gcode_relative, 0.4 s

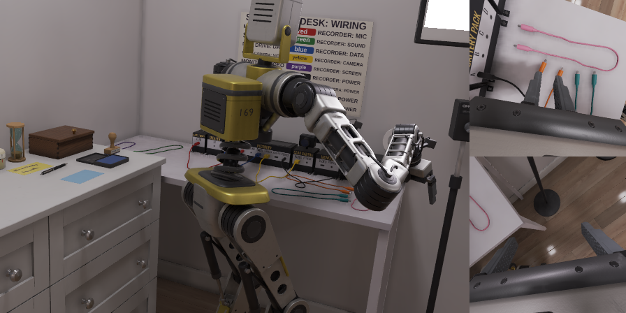R 385 -321 882, 46 8 -88, 17 -99 0, 110. L 518 86 838, 25 -34 -91, -80 -61 0, 22. Base. Camera -848 -1244 1346, 53 81 -26, 85 -53 8

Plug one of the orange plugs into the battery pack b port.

T2 G91 G1 X-18.4 Y-23.1 Z-14.4 A0.0 B0.0 C-10.7 S21.5
